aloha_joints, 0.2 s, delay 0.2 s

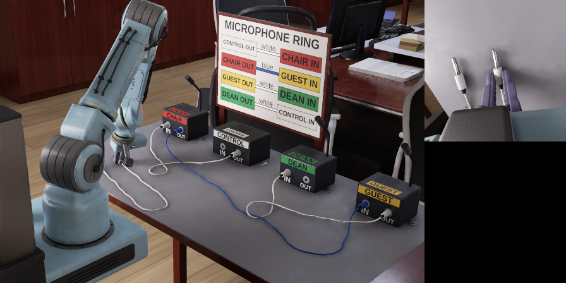R joints -15 46 25 123 -6 -4 -38, 419 319 16, 8 41 -91, 98 -22 -1, 12. Torso joints 511. Base. Camera -639 -1116 814, 66 64 -39, 70 -71 1
[-0.270, 0.798, 0.437, 2.154, -0.111, -0.075, -0.665, 0.17, 0.511, 0.000, 0.000, 0.000]

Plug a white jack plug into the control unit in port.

[-0.248, 0.739, 0.465, 2.159, -0.115, -0.015, -0.662, 0.00, 0.512, 0.000, 0.000, 0.000]
